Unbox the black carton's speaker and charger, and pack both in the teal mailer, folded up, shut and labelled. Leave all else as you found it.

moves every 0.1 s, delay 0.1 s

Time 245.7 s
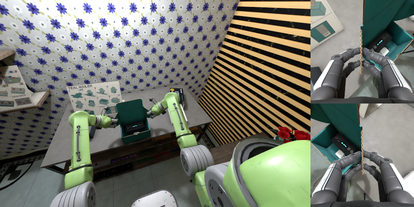C544 R493647374449581529551501586000t518494645i518508647m482508646r482494646e541605282 L433647355526580554591499458000t518504646i518491647m482491646r482505645e442608251

R487503486505517502500 L518503496505483501500t500490495
R487504487506517502500t500508496i500478489m500481490 L519504496506484501500
R486505488506516503500t500507497r500520490 L519505497506484501500m500515493r500484492
R486506488507515504500t500506497i500476488m500482491 L518507498507485501500t500492496i500525488
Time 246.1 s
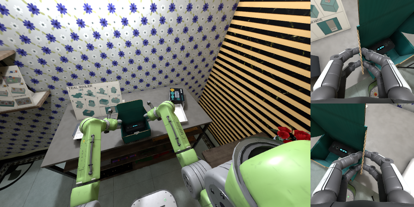C544 R489648370458577548573497569000t518496644i518511647m482506646r482493646e541612269 L438648354509576564599503484000t518502645i518488647m482492645r482506645e448612241

R487509488509513504500t500505498 L518510497510488502500
R489512488512510505500t500504498 L517513495514491503500t500494497i500527487
R492515488516505505500m500483491 L514516494516496504500m500513494r500482491
R496517489518500505500i500473487m500484491 L509519492517500505500t500496498
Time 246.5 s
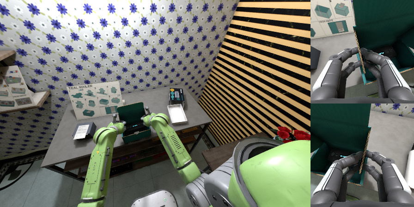C544 R485650366463568564584495554000t519498644i518513648m482505646r482492647e544616259 L442650353495566575600505502000t518500644i518485648m482493645r482507646e451616230

R501519491519498504500t500502499 L504520492517502506500r500481490
R505519493518497504500r500523488 L501520492515503507500
R503513495511497501500 L500515495509502505500
R500507498504498499500m500485492
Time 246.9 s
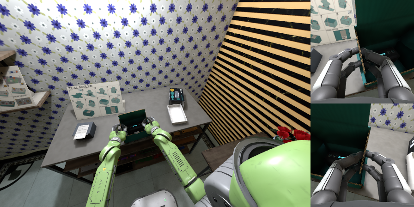C544 R486655363460546579586489550000t519498644i518513648m482505646r482491647e550623248 L443655350490545588599511506000t518501645i518486647m482493645r482507646e451623218

Ri500473487 Li500528487m500511495
hold
Rt500502499i500479491m500488494r500518491 Li500528486
Rt500501500i500493498m500496499r500506498 Lt500496498r500480489
Rt500499500i500501500m500501500r500499500 Li500529486
